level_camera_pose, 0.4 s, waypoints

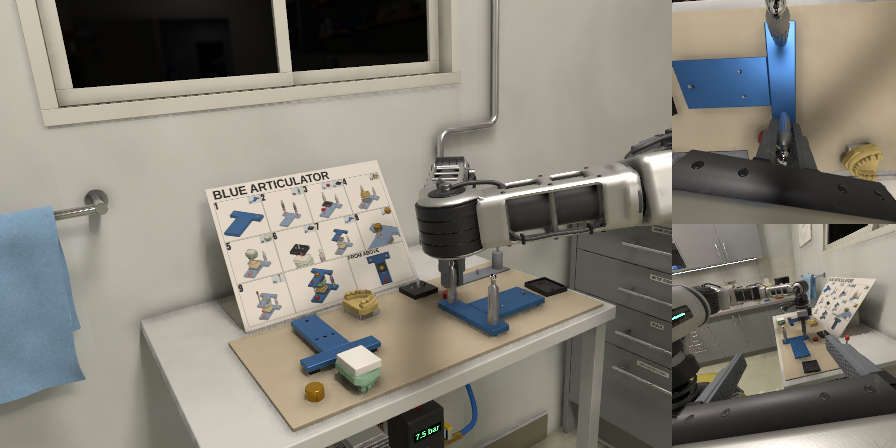R 633 205 1031, -91 15 -38, -39 -6 92, 110. L 194 401 945, 0 100 0, -97 0 -23, 17. Base. Camera 474, -2 28 96, 100 8 0
R658551508409515462461494592110 L548600486500600500403500477017 B500500500

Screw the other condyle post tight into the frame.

L548601486500600500400500502032
